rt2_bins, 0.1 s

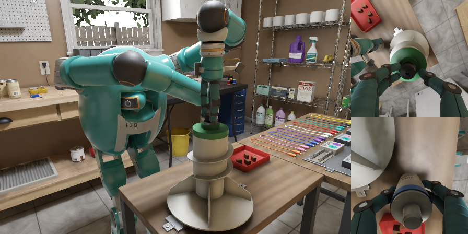R 407 135 48, -1 0 -100, -100 0 1, 48, tips 0 -32 144, 12 32 146, -12 34 146. L 556 9 287, -1 0 -100, 86 -52 -1, 36, tips 0 27 146, 12 -26 146, -12 -26 147. Base. Camera 993 -393 459, -80 53 -29, 56 83 -3

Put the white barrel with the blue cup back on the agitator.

0 128 128 128 128 128 128 187 128 128 128 128 128 128 128 128 128 128 128 128 128 128 172 181 128 128 128 128 128 128 128 128 128 128 128 128
